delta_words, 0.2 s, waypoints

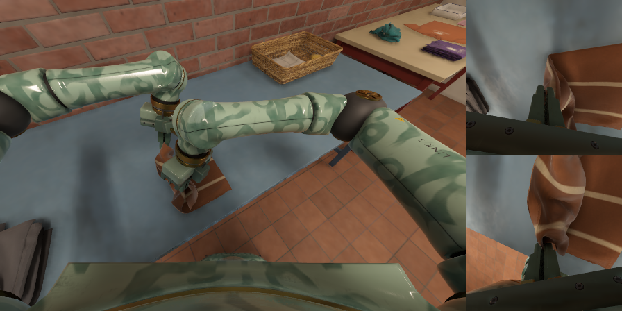R -133 383 164, -37 92 -15, 47 33 82, 3. L -214 383 297, -30 92 -27, 95 32 4, 3. Base. Head 0 56. Camera 497, 0 83 56, 100 0 0

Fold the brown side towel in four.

R right 18 down 10 away 11 ccw 2 tipleft 1 close 3 L right 17 down 10 away 11 tipnear 1 cw 1 close 2 B500500500
